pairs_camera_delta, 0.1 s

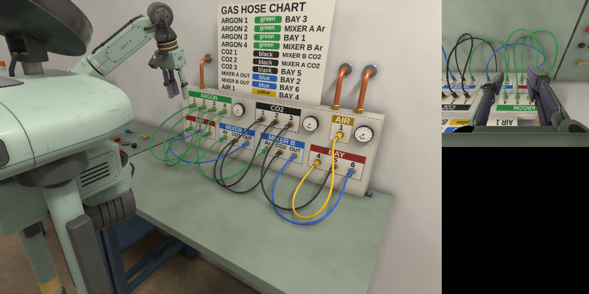R -144 -189 935, 14 81 56, -80 -24 55, 45. Base. Camera 519, -1 -91 -41

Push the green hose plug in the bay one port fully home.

done
